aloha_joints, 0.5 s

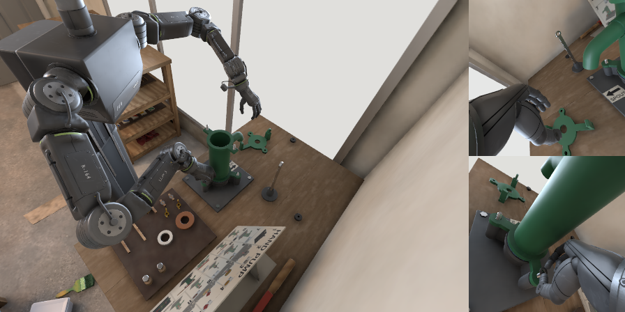R joints 46 46 -89 125 11 -72 78, 399 -98 88, 0 0 -100, 98 21 0, 4, tips 15 27 91, 15 50 92, 5 37 56, -8 35 50, -18 34 46. L joints 80 60 -96 112 56 -47 39, 523 200 202, 0 0 -100, -90 43 0, 41, tips 13 -12 104, 18 -66 105, 4 -66 105, -11 -67 102, -23 -69 92. Torso joints 802. Base. Camera 527 -575 839, -3 64 -77, 99 14 7
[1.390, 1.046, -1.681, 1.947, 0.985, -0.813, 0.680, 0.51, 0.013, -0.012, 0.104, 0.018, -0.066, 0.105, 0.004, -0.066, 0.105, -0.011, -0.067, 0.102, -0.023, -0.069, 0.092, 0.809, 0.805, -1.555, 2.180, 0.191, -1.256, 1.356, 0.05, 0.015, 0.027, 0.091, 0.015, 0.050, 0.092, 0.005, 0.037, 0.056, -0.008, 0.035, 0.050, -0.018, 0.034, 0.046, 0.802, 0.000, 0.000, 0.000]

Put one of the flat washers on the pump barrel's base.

[1.390, 1.046, -1.681, 1.947, 0.986, -0.813, 0.680, 0.52, 0.013, -0.012, 0.104, 0.018, -0.066, 0.105, 0.004, -0.066, 0.105, -0.011, -0.067, 0.102, -0.023, -0.069, 0.091, 0.804, 0.810, -1.558, 2.190, 0.167, -1.265, 1.358, 0.01, 0.015, 0.031, 0.089, 0.016, 0.045, 0.089, 0.006, 0.037, 0.056, -0.008, 0.035, 0.050, -0.018, 0.034, 0.046, 0.802, 0.000, 0.000, 0.000]
